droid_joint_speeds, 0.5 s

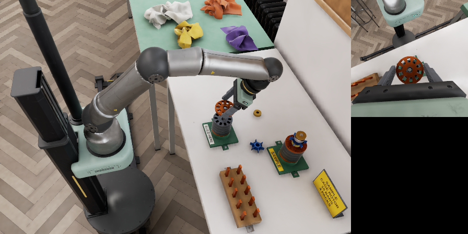R joints 29 33 25 76 -5 102 17, 507 -91 178, -46 18 -87, 35 94 0, 76. Torso joints 440. Base. Camera 176 -701 976, 14 60 -79, 97 -23 0

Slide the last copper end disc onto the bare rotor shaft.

[0.00, 0.04, -0.02, 0.11, -0.01, -0.15, -0.01, 0.40, 0.000, 0.000, 0.000, 0.000]
